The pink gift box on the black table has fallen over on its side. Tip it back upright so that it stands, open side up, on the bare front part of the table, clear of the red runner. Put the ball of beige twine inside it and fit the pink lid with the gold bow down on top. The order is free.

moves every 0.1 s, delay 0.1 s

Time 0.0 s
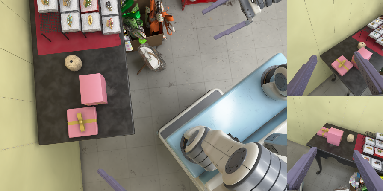C584 R547680321417543466460495591080e613600293 L457665201429551549553494585080e542599222

hold
R500502500 L500502500
R500507500e500507500 L500507500e500507500
R500515500e500515500 L500515500e500516500
R500523500e500523500 L500523500e500523500
R500529500e499526503 L500530500e499526498
R500530500e499527504 L500531500e499526498
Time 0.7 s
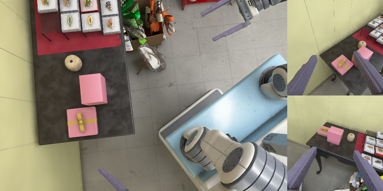C584 R547686321417543466460495591080e613607294 L457671201429551549553494585080e542605221

R500529500e499526503 L500529500e499526499
R500526500e500526500 L500525500e500526500
R500526500e500526500 L500526500e500526500
R500526500e500526500 L500526500e500526500
R500526500e500526500 L500526500e500526500
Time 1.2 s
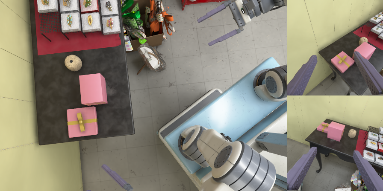C584 R547698321417543466460495591080e612618295 L457683201429551549553494585080e541617221

R500525500e500526500 L500525500e500526500
R500525500e500526500 L500525500e500526500
R500525500e500525499 L500525500e500526501
R500522500e501525497 L500522500e501526502
R500515500e502521494 L500515500e502522503
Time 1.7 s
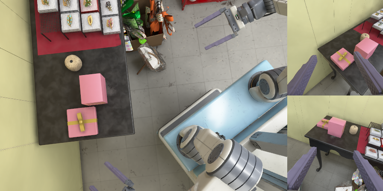C584 R547710321417543466460495591080e613630295 L457695201429551549553494585080e541628221

R500507500
hold
hold
hold
hold
hold
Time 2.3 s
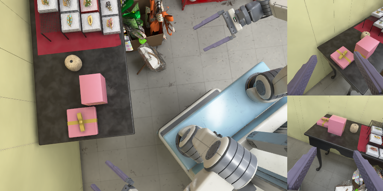C584 R547712321417543466460495591080e613633293 L457697201429551549553494585080e542631222

L499503503501501499500
L496506507502502497496
L492512515505503493500
L487517523508505490491
L483522531510506486500
L481525535512508484496
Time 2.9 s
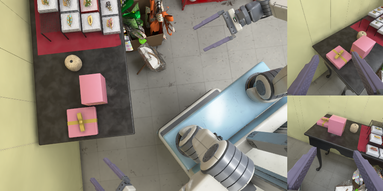C584 R547712321417543466460495591080e613633293 L454702207435553555556484581071e537631217

L480526537512508483500
L479526538513508483495
L479526538513508483500
L479526538513508483496
L480525538513508483500
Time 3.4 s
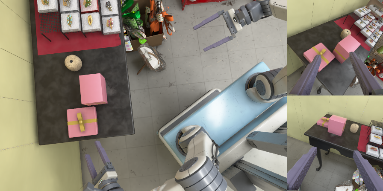C584 R547712321417543466460495591080e613633293 L445713223458555572557454568058e520636209

L480525538513508484496
L480525538513508484500
L479524537513508484495
L479524537512508483500
L479524537512508483496
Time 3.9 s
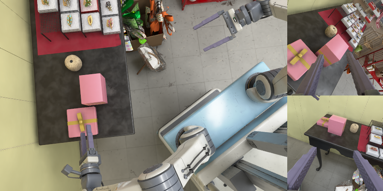C584 R547712321417543466460495591080e613633293 L436724240481548586549429550049e497647206

L479524537513508483500
L479523537513508483495
L479523536513508483500
L479523536513508483496
L478523536513508483500
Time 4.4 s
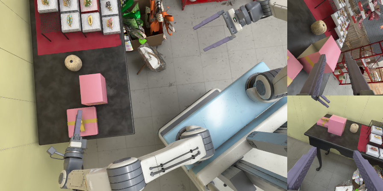C584 R547712321417543466460495591080e613633293 L427734256504533594533410530036e476667209

L478522536513508484495
L480523536513507484500
L483523537512507484500
L489523536511506485500
L494521534510506487500
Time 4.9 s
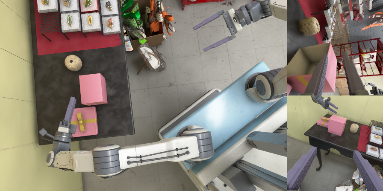C584 R547712321417543466460495591080e613633293 L418744272521511597511401509031e462696216

L499516527507504491500
L502512519505502494500
L502506510
L501503504501500499500
hold
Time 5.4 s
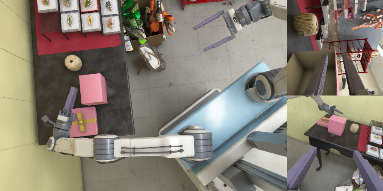C584 R547712321417543466460495591080e613633293 L418750281527500596500400500031e460707221

hold
hold
L503500502
L507499505
L513499510
L518500513500500500496
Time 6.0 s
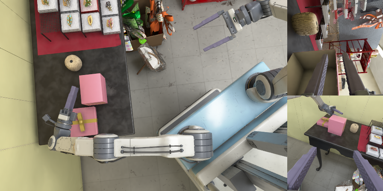C584 R547712321417543466460495591080e613633293 L419750282527500596500400500031e460706222

L521501514
L520500513500500500496
L515500510
L509500506500500500496
L504500503
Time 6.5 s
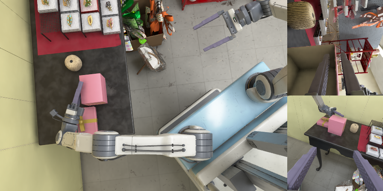C584 R547712321417543466460495591080e613633293 L427750288527500596500400500019e462698225

L502500501500501500496
hold
L500500500500500500496
hold
L500500500500500500497
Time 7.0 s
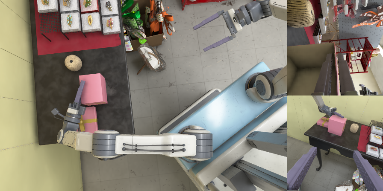C584 R547712321417543466460495591080e613633293 L428750288527500596500400500011e462698225

hold
L500500500500500500497
hold
hold
hold
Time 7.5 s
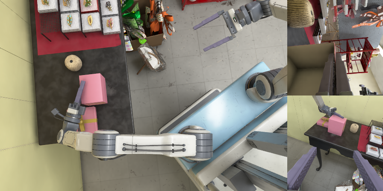C584 R547712321417543466460495591080e613633293 L428750288527500596500400500003e462698225

L501498500
L501495500500500502500
L504489501500501505500
L507484501500502509500
L511481502501502513500
L514480502501503518500
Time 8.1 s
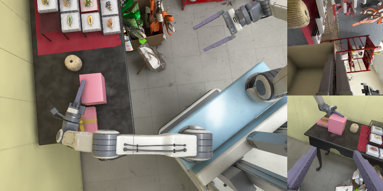C584 R547712321417543466460495591080e613633293 L430746289528502596509400500003e463692226

L517482502501503520500
L518485502501504522500
L518489502501504522500
L518492502501504522500
L519495501501504522500
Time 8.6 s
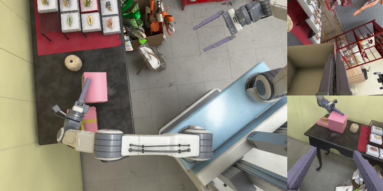C584 R547712321417543466460495591080e613633293 L437740290531510595540409497003e468679227

L518497501501504522500
L518499501501504522500
L518502501501504522500
L518504501501504523500
L517507501501504523500
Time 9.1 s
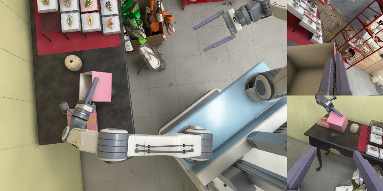C584 R547712321417543466460495591080e613633293 L445740290531519593568427492003e472671228

L517509501500504523500
L517512501500504522500
L517513501501504522500
L516516501501503522500
L515518500501503522500
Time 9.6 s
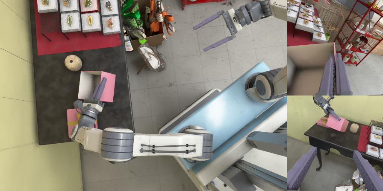C584 R547712321417543466460495591080e613633293 L452745290528528592588454487003e476666229

L514520500501504523500
L513522500501504523500
L512523500501504522500
L511523500500503520500
L510521500500503518500
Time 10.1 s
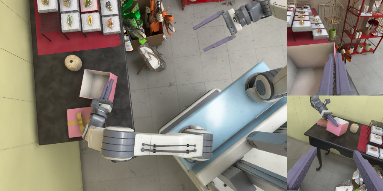C584 R547712321417543466460495591080e613633293 L458753290523534591597483482003e476666229

L507516500500502514500
L505511500500502510500
L502506500
hold
hold
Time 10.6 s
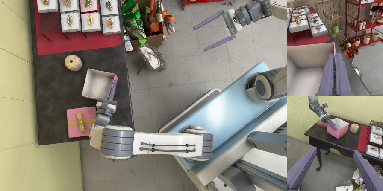C584 R547712321417543466460495591080e613633293 L460759290519538591598500479003e475667230

hold
L500500500
L500502500
L500503500
L500505500
L500505500
L500506500
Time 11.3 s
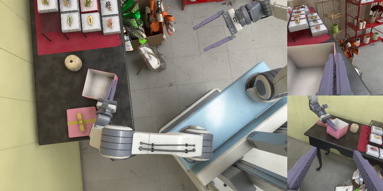C584 R547712321417543466460495591080e613633293 L460760290519538591598500479003e475668230

L500505500
L500505500
L500505501500499500500
hold
L501502500
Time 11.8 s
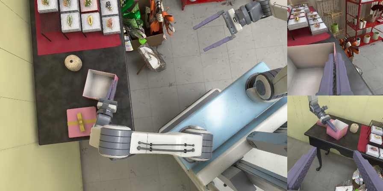C584 R547712321417543466460495591080e613633293 L460763291519538591598500480003e473670230

hold
hold
L500500500
L500500500500500500528
hold
hold
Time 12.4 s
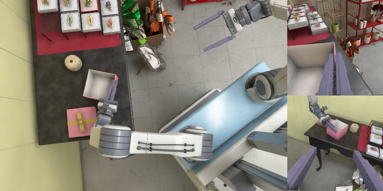C584 R547712321417543466460495591080e613633293 L460763291518538591598500480008e473670230

hold
L500499500
L500496499
L499491497
L497483493
L493476492499500500506
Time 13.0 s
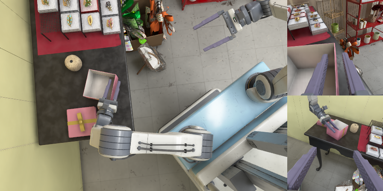C584 R547712321417543466460495591080e613633293 L460761290518538591598500480031e474668229

L483473494496499501500
L471474498493498501511
L457481505490498502500
L446488511488497502511
L439493515486496502500
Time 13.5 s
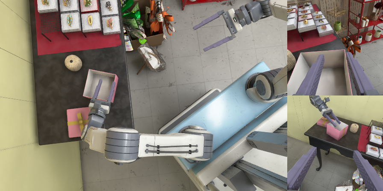C584 R547712321417543466460495591080e613633293 L449751289516546587598500482058e479661230

L436495517485496502511
L435495517484496502500
L436496517484496502511
L440500518485495503500
L447507518486495503500
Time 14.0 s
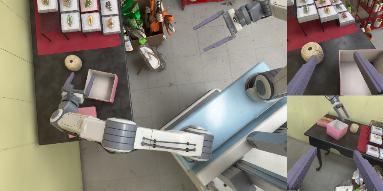C584 R547712321417543466460495591080e613633293 L421749296511565575599499487080e474670237

L461516518488496502500
L474524517490497502500
L487524513493498501500
L495520510495498501500
hold
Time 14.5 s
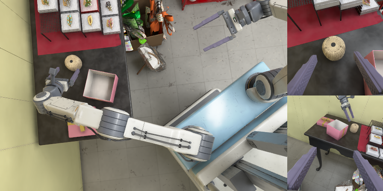C584 R547712321417543466460495591080e613633293 L408757304506577564600500492080e470682244

L500505502
hold
hold
hold
L500503503
L500507506
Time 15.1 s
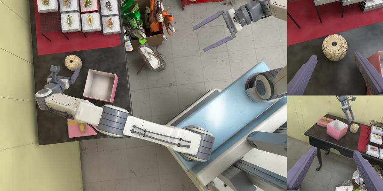C584 R547712321417543466460495591080e613633293 L408759305505578563600500493080e470682245

L501514511
L501520516
L501525520
L501527521
L501524519
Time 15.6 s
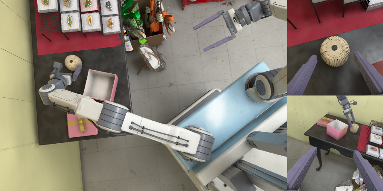C584 R547712321417543466460495591080e613633293 L408767311505578563600500493080e469687248

L501519515
L501512511
L501508507
hold
hold
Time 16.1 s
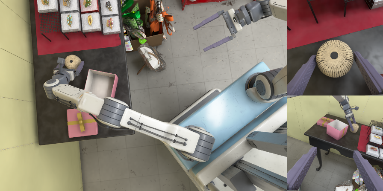C584 R547712321417543466460495591080e613633293 L408774316505578563600500493080e468694252

hold
L500500500500500500460
L500499500500500500460
L500499500500500500460
L500500500500500500490
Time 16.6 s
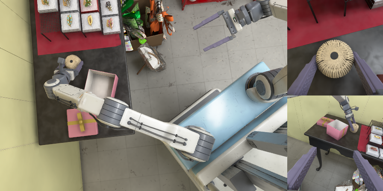C584 R547712321417543466460495591080e613633293 L408774316505578563600500493069e468694252

L500500500500500500490
L500500500500500500490
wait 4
L500496499
L501491498
L505480496500501500500
L509470493500502500500
L514459488500503500500
L519453484500503500500
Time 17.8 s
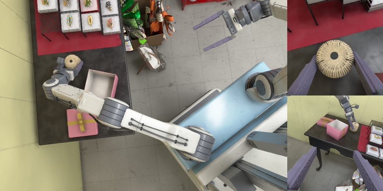C584 R547712321417543466460495591080e613633293 L410767315505578563600500491069e470685250

L524452481500503500500
L529456479500504500500
L534466474500504500500
L538477470500504499500
L543489466500504499500
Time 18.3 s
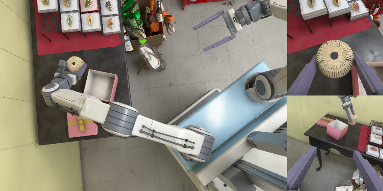C584 R547712321417543465460495591080e613633294 L422748305508578562599501487069e480664244

L546497465500504499500
L544501465500504500500
L539502469500504500500
L530502476
L520501485
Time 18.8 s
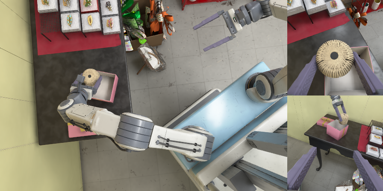C584 R547712321417543465460495591080e613633294 L440747291511577562598501481069e489652236

L510500492499501499500
hold
hold
hold
L500504500
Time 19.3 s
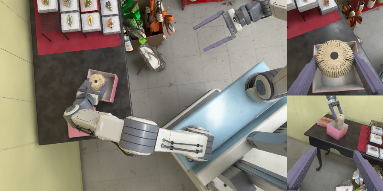C584 R547712321417543466460495591080e613633293 L444747288513578561598500480069e491651235

L500510500
L500521500
L500530500
L501539499
L500542499
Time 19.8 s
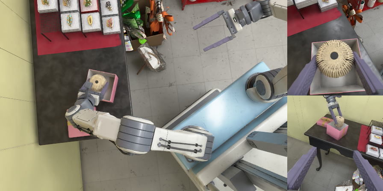C584 R547712321417543466460495591080e613633293 L444755288513578561598500480069e486655236

L500540499
L500534500
L500526500
L501519500
L500512500
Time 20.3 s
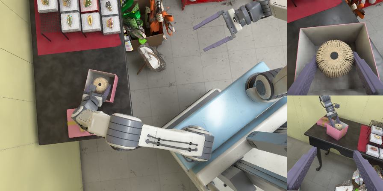C584 R547712321417543466460495591080e613633293 L444771288513578562598499480069e479663238

L500507500
hold
L500501500
hold
hold
L500500500
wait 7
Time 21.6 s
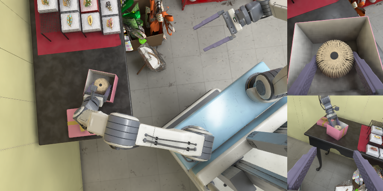C584 R547712321417543466460495591080e613633293 L444773288513578562598500480069e478664238

L500500500500500500510
L500500500500500500508
hold
hold
L500499500
L500495500
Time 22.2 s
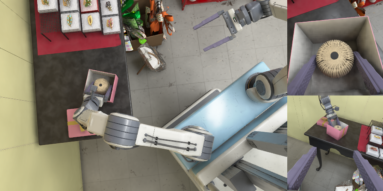C584 R547712321417543466460495591080e613633293 L444773288513578562598500480077e478664238

L500489499
L500477498
L499467496
L498458493
L496456488500499500494
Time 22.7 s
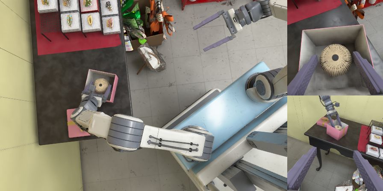C584 R547712321417543466460495591080e613633293 L443762286513578562598500480077e483658236

L491462477500497500500
L486471466501494500492
L481482454501492500500
L477490445501491500492
L474495440500490500500
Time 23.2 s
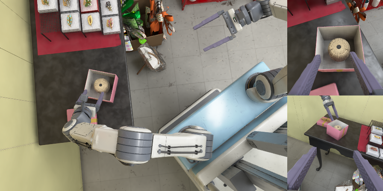C584 R547712321417543466460495591080e613633294 L437750271507577563599500489055e487653227

L474497438500489500493
L474497438500489500500
L474498439501489500492
L476503445500490500500
L478510456500490500500
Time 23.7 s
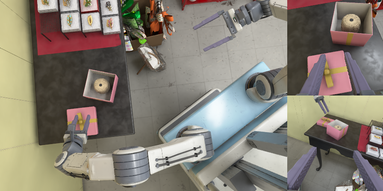C584 R547712321417543466460495591080e613633294 L427749247498577564600500503040e485655216

L483519473500491500500
L487524487500493500500
L493523498500495500500
L496518503
L499510504
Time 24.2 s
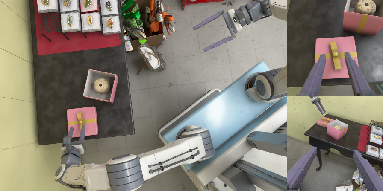C584 R547712321417543466460495591080e613633293 L420758238491577564599500515040e480661209

L500505503
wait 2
L500500500
L500500500
L500502501500499500500
L500506503500498500500
L500513506500498500500
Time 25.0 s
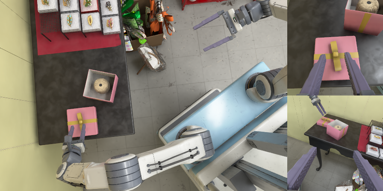C584 R547712321417543466460495591080e613633293 L420760239490577563599500515040e480662210

L499518508500497500500
L498522509
L498523510500498500495
L499521509
L499517507500500500495
